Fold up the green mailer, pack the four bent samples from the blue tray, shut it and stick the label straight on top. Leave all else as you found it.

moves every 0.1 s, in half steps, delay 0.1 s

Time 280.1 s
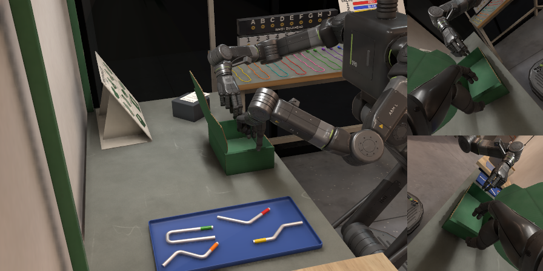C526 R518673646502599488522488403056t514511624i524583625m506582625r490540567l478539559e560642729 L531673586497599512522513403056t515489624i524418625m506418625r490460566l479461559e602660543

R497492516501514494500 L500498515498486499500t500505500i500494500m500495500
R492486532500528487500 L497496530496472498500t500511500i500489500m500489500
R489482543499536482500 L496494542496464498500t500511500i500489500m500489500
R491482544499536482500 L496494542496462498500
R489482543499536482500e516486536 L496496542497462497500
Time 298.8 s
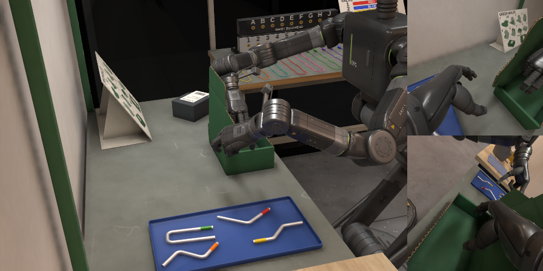C526 R521672608501600499522499402081t515499625i524594626m506594625r490540567l478539559e550636697 L515660554502582557600502494081t515501624i524405626m506405625r490460566l478461560e607656534

hold
hold
R502498505 L500496504
L499496506
hold
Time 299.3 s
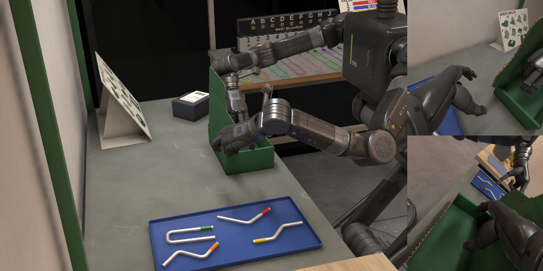C526 R521672608501600499522499402081t515499625i524594626m506594625r490540567l478539559e550636698 L514660554501582557600502494081t515501624i524405626m506405625r490460566l478461560e607656534

hold
hold
R498540504 L473496501504494502500t500498500m500502500
R492582503498500499500e511534494 L446496504508490502500t500493500i500505500m500507500
R488604503e514542489 L432496513508490502500t500488500i500510499m500512500
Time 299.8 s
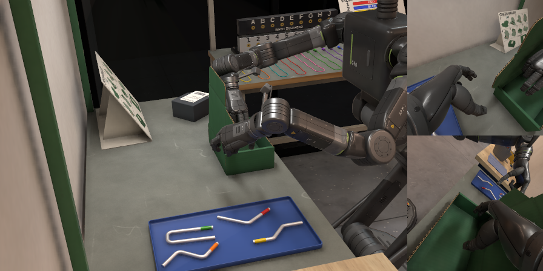C526 R521674608500600499522499402081t515499625i524594626m506594625r490540567l478539559e551637698 L513660554500582558600503495080t515500624i524405626m506406625r490460566l478461560e606656535

R484590501 L441496524506492501500t500495500i500510499m500505500
R487570499 L455494536504494502500t500496500i500504500m500505500
R490550498 L470494546t501500500i500501500m500501500
R494526499 L484496554t501493500i500503500m500504500r500500499l500500499
L490498555t500499500i500502500m500502500r499500500l501500500
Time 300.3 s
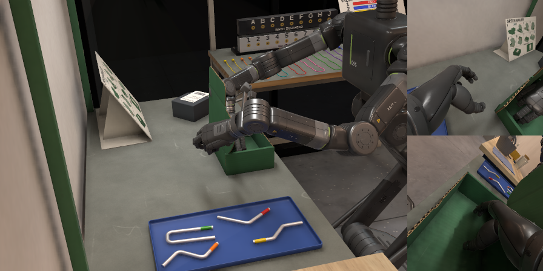C526 R517695608501600498522498402081t515499625i524594626m506594625r490540567l478539559e554645694 L499660560497579562600503501061t515491624i524415625m506416625r490460566l478461560e596652542

R501502503 L496498538t500495500i500503500m500503500r500500499
Lt500501500i500501500m501500500r500500501
Rt499502500 Lm500499500
Li500499500m500499500
hold
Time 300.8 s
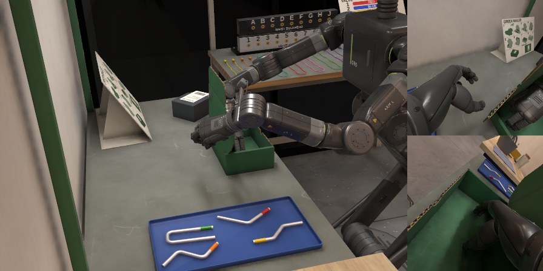C526 R517696607501600499522498402081t516498624i524594626m506594625r490540567l478539559e554645693 L497660567496579562600504502056t515488624i523418625m506418625r490460566l479461560e595653545

Rt498503500
hold
L504498500
Rt498503500
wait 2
Rt498504500
hold
R501504503
R501510503t498504501
R501516503
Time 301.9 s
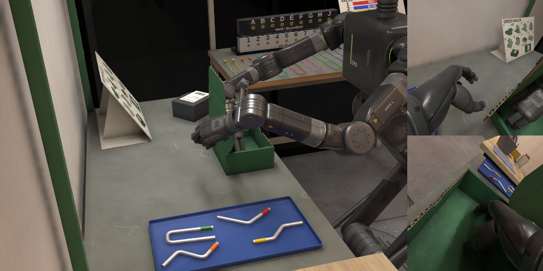C526 R517696608501600498522498402081t515499624i524594626m506595625r490540567l478539559e554646693 L498660567496579562600504502056t515489624i523418625m506418625r490460566l479461560e595653544

R501520503m500500501
R500524504
R502526505
R501528507t497506501m500502501
Rt497507501
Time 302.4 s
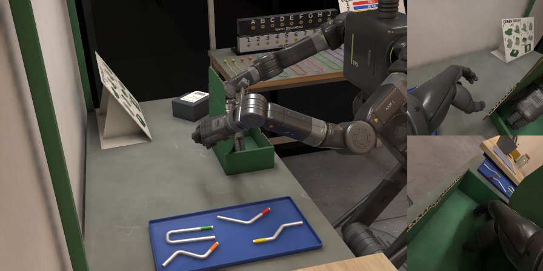C526 R517696607500600498521498402082t515497624i524594626m506593625r490540567l478539559e554646692 L498659567496579562600504501056t515489624i523418625m506418625r490460566l479461560e595653545

Rt497508501m500503501
hold
Rt497508501m500503501
Rt497509501m500504501
hold
L502500501
Rt497509500 L522502506
R502530505 L543506511
Rt497510500m499504501 L554506521
L552504530
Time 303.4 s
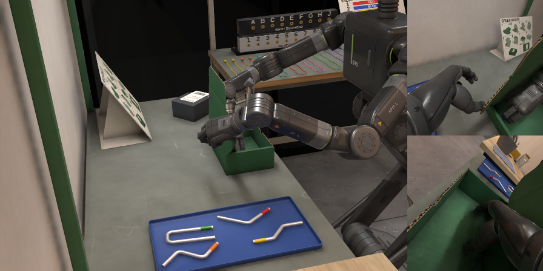C526 R517696607500600498521498402081t515498624i524594626m507594625r490540567l478539559e554646693 L504660569496579561600504502056t515488624i523418625m506418625r490460566l479461560e599656543

Rt497510501 L544504544
Rt497510501 L535504553501502498500t500503500
L521504560t500505500
L508502563t501506500
Rt497511502m500504502 L492502565
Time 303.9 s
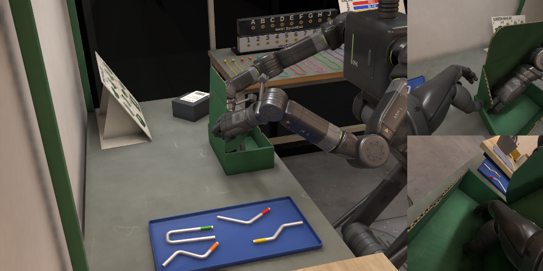C526 R517696607500600498521498402081t515498624i524594626m506594625r490540567l478539559e554646693 L513661580496579561600504501054t513487624i523418625m506418625r490460566l479461560e605664543

L483500561t503504500
R500530504 L482498540
Rt497512501 L490500517t504501500
Rt499506501i500499500m499500500r500500499 Lt504499501
Rt500508501i500497501m500497500r500500497l501500498
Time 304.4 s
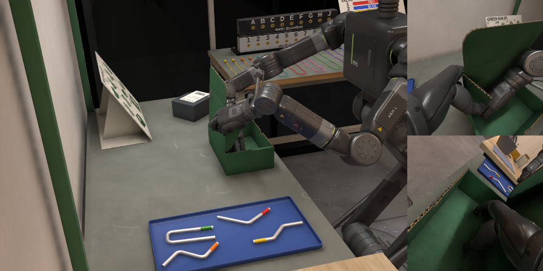C526 R517696607500600498521498402081t515499625i524594626m506594626r490540567l478539559e554646693 L511661590497579561600504501059t514492624i523418625m506418625r490460566l479461560e602665548

Rt500512501i499495501m500494500 Lt504498501
Rt500512501m500496500r500500497l501500497 Lt502500500i500503500m500503500
Rr500500497 L496498500500496500500t500501500i500505500m500505500
Rr500500497l500500498 L494496499500494500500i500505500m500505500
Rt500512501r500500497l500500498 L492496498500492500500i500505500m500505500
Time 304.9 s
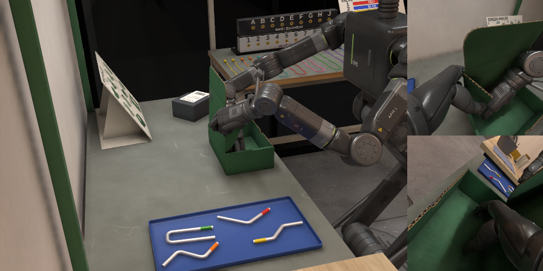C526 R517696607500600498522498402081t516497624i524592626m506592625r490540562l479539556e554646692 L511661589496579561600504502056t515492625i523421625m506421625r490460566l479461560e602665548

Rr500500497l500501498 L490496498500492500500i500505500m500505500
Rt500511501l500501498 L490496498500492500500t501500500i500505500m500505500
Ri500498500m500498500r500501497l500501498 L492494498500494500500i500504500m500505500
Rt500510501l500501498 L494496499500494500500t501500500i500504500m500505500
Rt500509501r500501499 L493498501500494500500i500504500m500505500
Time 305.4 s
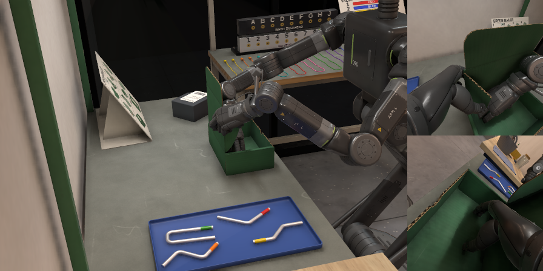C526 R517696607500600498522498402081t516497624i524592626m506592625r490540558l478541553e554646692 L509660589492579561600504508050t514494625i523428625m506429625r490460566l479461560e602665549

Rm500499501r500502500 L493498501500494500500i500499500m500505500
Rt499507501i500499500l500500501 L493498501500494500500m500505500
Rt499506501m500500501r499501501 L491498500500494500500t501493500i500503499m500502499r500500499
Rt499505501r500500502l501499502 L491498500501494498500t502479499i499510498m500507497r500500497l500500498
Ri499500500m500501501r500499503l501499503 L493498501t503467495i499515496m500512494l500500497
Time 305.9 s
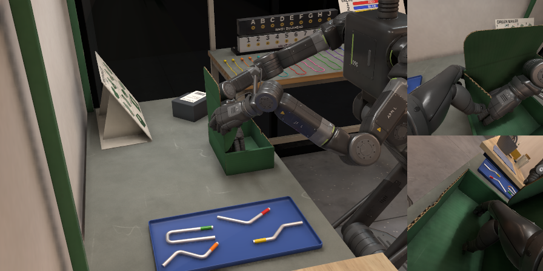C526 R517696607500600498522498402081t516496624i524592626m507592625r490542558l478541553e554646692 L508659589489579561599504513046t514493624i523431625m506434625r490460566l479461560e602665549

Rt499505501r500499503 L493498501500496500500t503469494i498514496m499514493r500500497
Rl500499502 Lt502482496i499513497m499514495r500500497l501500497
Lt500490498i499513498m499513497r500500497
Rt499506501m499500501 Lt500491497i499511497m500512497r500500497l501499498
Ri500499500 Lt500488496i499509497m500510496r500500497l500500498
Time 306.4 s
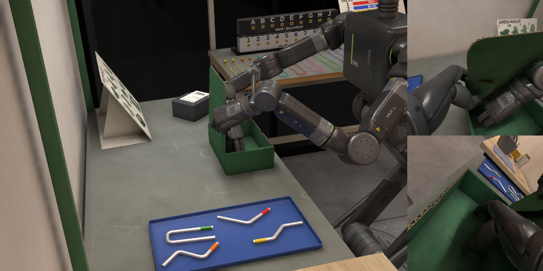C526 R517696607500600498522498402081t516497624i523593626m507592625r490541562l479539556e554646692 L507659589488578561599504515005t516467622i523447623m505447622r490460561l479461555e601665550

Rt499507501r500500499l500501499 Ll500500498
R499498502500500500500 Lt500483494i497514495m498516494r500499497l500500498
R503482508499498497500 Li497515495l500499498
R508462512 Lt500481493i498515495m498516493
R518436515t500497499i500502500m500502500r500500502l500500502 Lt500478492i499514495m498515493r499499499l500499499
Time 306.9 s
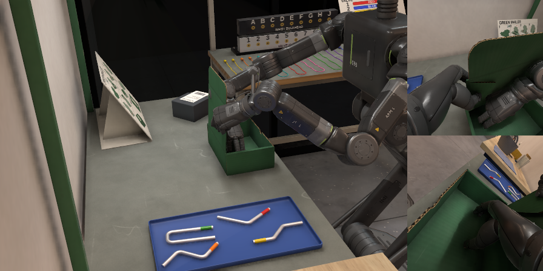C526 R517695607501600499522499403075t515503625i523592626m506592626r490541561l478540555e554645692 L506659588488578561599504515001t516468622i522451623m507452623r490459557l479460552e601665550

R525416513 Lt500476491i497512495l500499499
R524422509r500500502 Lr500498499
R514454504r500500502l500500502 Lt500475490i500512494
Rr500500502
Rr500500502
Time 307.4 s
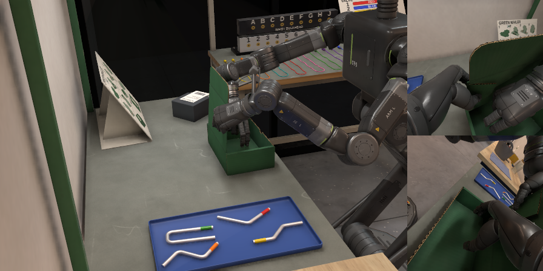C526 R521680609501600498523498403080t515499624i523594626m506594626r490541564l478540558e552641698 L506659588488578561599504515001t515469623i522453624m506454624r490458556l478459551e601665549

R502498501r500500502 L502498501i497509496m499512493
R511478518500510500500l501499501 Lt499474490i496507497r499499500
R525448542499524502500r500499501
R530440564499536502500 Lt497482494i498506497m499508495
R528458572499540502500 Lt497481493i499508496m499509494
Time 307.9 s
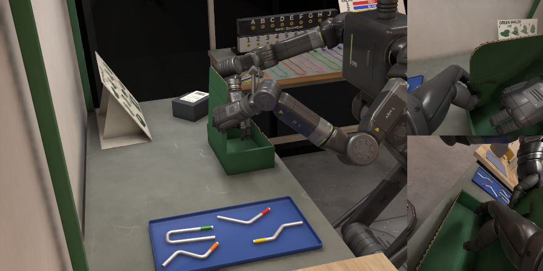C526 R523674614500600498512498401080t515499624i523594626m506594626r490540566l479539559e552640704 L506659588488578561599504515001t515469623i522452624m506453624r490457556l478459551e601664549

R521480574500540500500 Lt497484495i499506497m499508495
R520486573501540498500
R518488572500538496500
R512488574498538495500 Lt498481493
R507488576495538491500 Lt498478492i499508496m502510494
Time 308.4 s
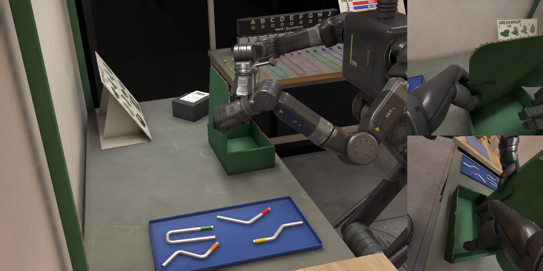C526 R528669632500600497479497402080t515499624i523594626m506594626r490540566l479539559e557638726 L506658589488578561599504515002t514470623i522453624m503454624r490457556l478459551e601664549

R504490577493536490500 Lt498475490i498509495m502511493
R503490576492536488500e543486575 Lt498474490m501512493
R503490576491536487500 Lt498477492i497507497m500510494
R500488577491536487500 Lt498475490i498510496m499511493
R498490576491536487500 Li498511495m499512493
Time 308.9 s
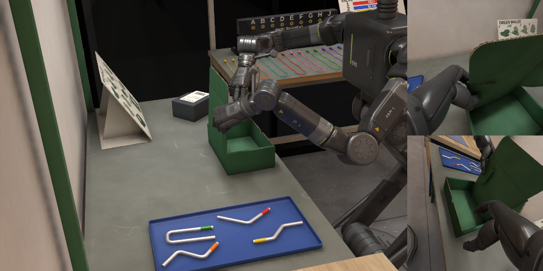C526 R529667651507599489449494414080t515499624i523594626m506594626r490540566l479539559e568636745 L506659588488579561599504515002t514469623i522452624m505453624r490457556l478459551e601665549

R487490567489532486500 Lt498472489i497514494m499515492
R468490556484528482500 Li496512496
R452488546481526480500
R445490543480526477500 Li498515493
R445488543480526477500 Lt499470488i500516492m498513492
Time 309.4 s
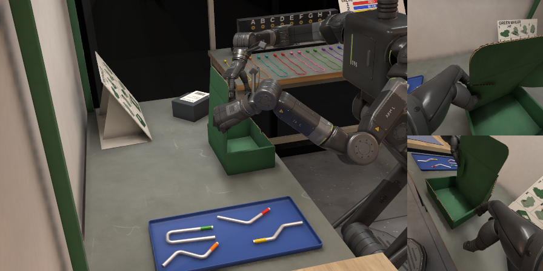C526 R523664665517595474428494431080t515499624i523594626m506594626r490540566l479539559e577633756 L506658589488578561599504515001t513470624i518454624m506455624r490457556l478459551e601664549

R447490544480526477500 Li499514493
R463492534485520484500 Li498509496
R482494516493510492500
Li497508496
Li496506497m498512493
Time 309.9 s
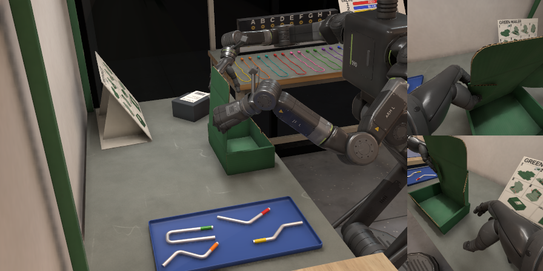C526 R513663672524588459418497443080t515499624i523594626m506594626r490540566l479539559e579633757 L506659589488579561599503515001t514471624i525455624m507455624r490457556l478459551e601664549

hold
hold
R503498499 Li496509496m498513492
R503498497
R504498495
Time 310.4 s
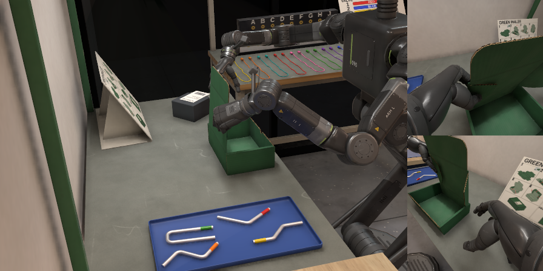C526 R513662672524588460418497443080t515499624i523594626m506594626r490540566l479539559e579633757 L506659589488579561599504515001t514470624i525454624m506455625r490457556l478459551e601664549

Li495507497
R504496495
hold
Li496511495
R501498498t500502500i500501500m500499500
R478496486496504498500t500507500i500495500m500494500
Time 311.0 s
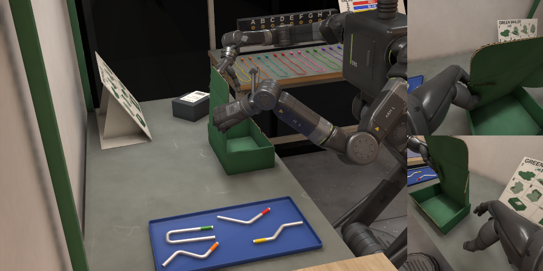C526 R514662671524588460418497443080t515499624i523594626m506594626r490540566l479539559e579633757 L506658589488579561599504515001t514470624i523454624m506455625r490457556l478459551e601664549

R448494470489510495500t500512500i500490500m500488500 Li496509496
R423492456486514492500t500506500i500490500
R416494453484516491500t500505500i500497500m500495500e447514438 Li497510495
R419492452486516492500i500497500m500498500 Li498513494
R426492451485514493500t500505500i500500499m500498499r500500499
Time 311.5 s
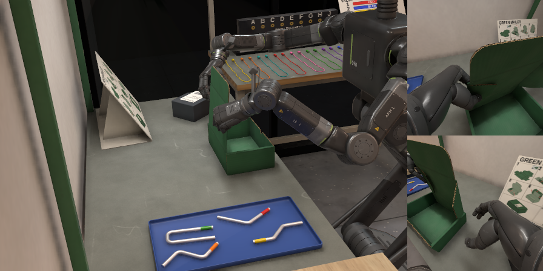C526 R501661664525583451413496450060t515509624i523584626m506583626r490540566l479539559e570637747 L506658589488579561599504515001t514470624i521454624m506455625r490457556l478459551e601664549

R449494444491510496500t500499500i500501500m500499500r500501500 Li497510495
R475496434t500500501i500499500
R513498438t500499500
R543498449t500501500 Li497507497
R556498455r500499500
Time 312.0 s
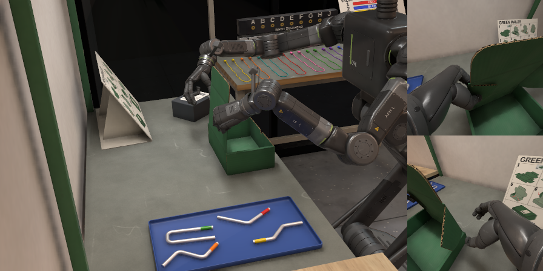C526 R490660650525579444410497456057t515511625i523583626m506582626r490541566l479539559e562638734 L506658589488579561599503515001t514471624i524455624m506455625r490457556l478459551e601664549

R552500449
R536500440e491500485
R525500430
R513498447
R507498470t502500500
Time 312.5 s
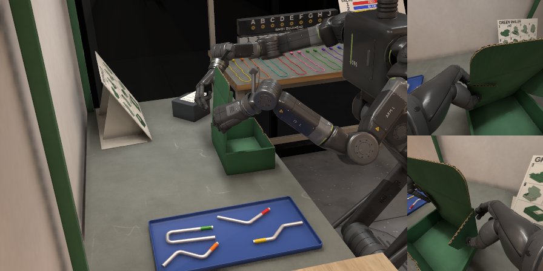C526 R500661637524579444410497456056t513511624i523582626m506582626r490540566l479539559e561639733 L506658589488579561599503515001t514471624i525455624m506455625r490457556l478459551e601664549

Rt503501500
hold
Rt504502500
Rt503501500i501497500m500496500
R500494500498504499500t502500500i501496500m500495500
R498494499497508501500i500495500m500495500
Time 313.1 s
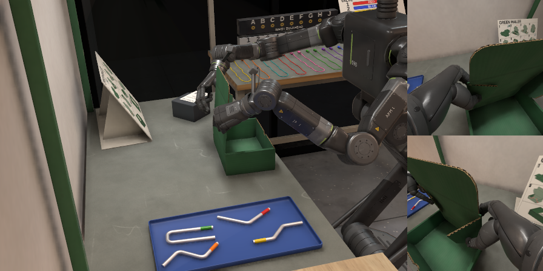C526 R501661633524579444410497456057t514510624i523582626m506581626r490540566l479539559e560639731 L506658588488579561599503515001t513471624i525455624m506455625r490457556l478459551e601664549

R496492500499508502500i500495500m500494500
R496492500500508500500i500494500m500495500
R496492500500508500500i500494500m500494500
R498494499500508500500i500494500m500494500
R498494499500506500500i500494500m500494500 Lt500469487m498513491
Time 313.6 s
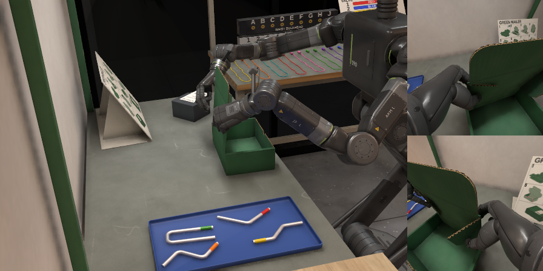C526 R499660633521578442408496462050t513508624i524573626m506572626r490540566l479539559e560639732 L506658588488579561599504515001t514471624i525455624m506455625r490457556l478459551e601664549

R496494498500506500500i500494500m500494500
R497494497500506500500i500494500m500494500
R497494497500506500500i500494500m501494500
R497496497500506500500i500494500m501494500
R496496498500506500500i500494500m500494500
